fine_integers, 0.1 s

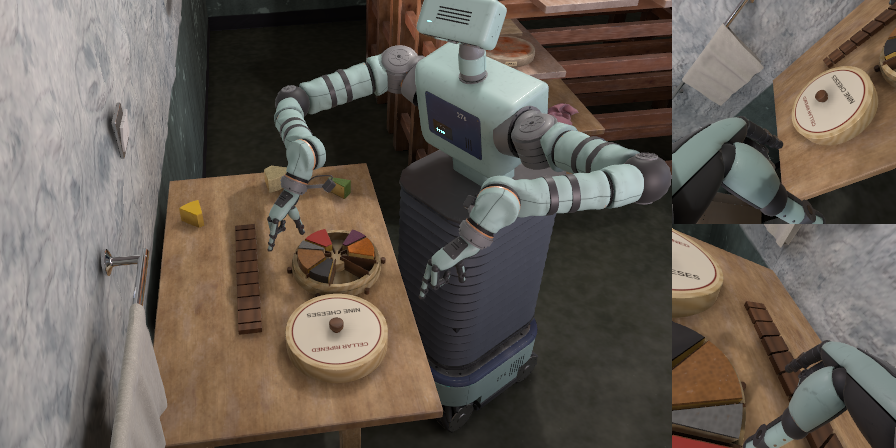R 614 -40 96, 0 13 -99, 100 4 0, 55, tips 12 -7 104, 12 85 105, 5 36 59. L 521 369 196, 0 0 -100, -98 18 0, 55, tips 13 6 104, 13 -85 105, 6 -37 62. Base. Camera 1239 998 1098, -47 -63 -62, -79 61 -2
61354,-3992,9611,-21041,-22014,-1442,5469,1213,-653,10427,1244,8523,10506,541,3631,5889,52096,36925,19565,20163,-24078,-24,5463,1288,616,10433,1270,-8518,10511,555,-3694,6192,0,0,0

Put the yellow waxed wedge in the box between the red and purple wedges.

63385,-9724,9644,-18057,-25968,174,5470,1211,-652,10422,1251,8467,10524,541,3662,6180,52098,36929,19575,20171,-24079,-41,5485,1297,700,10451,1275,-8514,10518,556,-3675,6144,-1,5,2
